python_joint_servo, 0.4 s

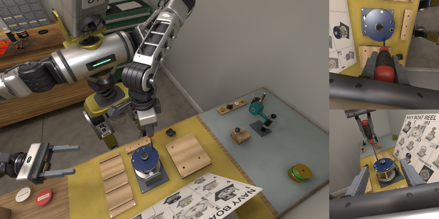R joints 92 101 -110 123 -8 38 -101, 367 -240 237, 44 88 -18, 89 -45 0, 66. L joints 130 7 -122 88 133 -72 131, 426 5 256, -1 0 -100, -93 35 1, 29. Torso joints 473. Base. Camera 716 -120 692, -55 37 -75, 60 80 -5
right.servo_j([1.613, 1.759, -1.926, 2.155, -0.146, 0.672, -1.763])
right.gripper.move(0.066)
left.servo_j([2.269, 0.130, -2.122, 1.543, 2.323, -1.258, 2.294])
left.gripper.move(0.029)
torso.move(0.473)
base.move(0.000, 0.000, 0.000)

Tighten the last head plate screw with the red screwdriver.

right.servo_j([1.613, 1.758, -1.925, 2.155, -0.147, 0.671, -1.762])
left.servo_j([2.168, 0.178, -1.993, 1.551, 2.179, -1.333, 1.635])
left.gripper.move(0.000)
